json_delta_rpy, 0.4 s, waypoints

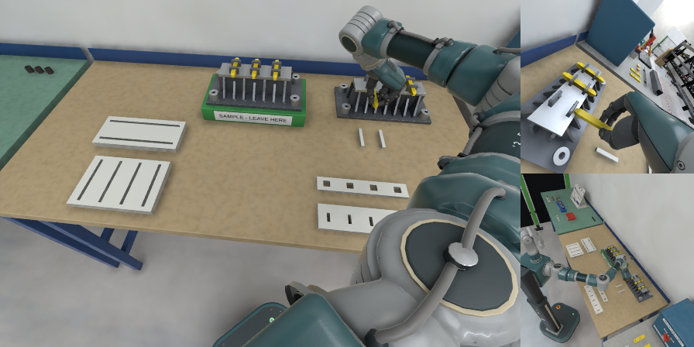R 377 -637 93, 1 -5 -100, -67 -75 3, 6, tips 15 35 124, 24 56 125, 6 57 125, -10 43 56, -22 42 51. Base. Head -35 56. Camera 110 -47 547, 46 -32 -83, -57 -82 0

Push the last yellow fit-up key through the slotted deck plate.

{"arm": {"position": {"x": 6.6, "y": -6.7, "z": -0.5}, "rotation": {"roll": 0.0, "pitch": -0.1, "yaw": 0.0}, "grip": 0.00, "thumb": {"thumb_x": 2.9, "thumb_y": 22.5, "thumb_z": -8.7}, "index": {"index_x": -2.2, "index_y": -11.5, "index_z": -4.6}, "middle": {"middle_x": 0.0, "middle_y": -8.0, "middle_z": -3.0}, "ring": {"ring_x": -0.2, "ring_y": -0.2, "ring_z": -0.1}, "little": {"little_x": 0.4, "little_y": 0.0, "little_z": -0.1}}}
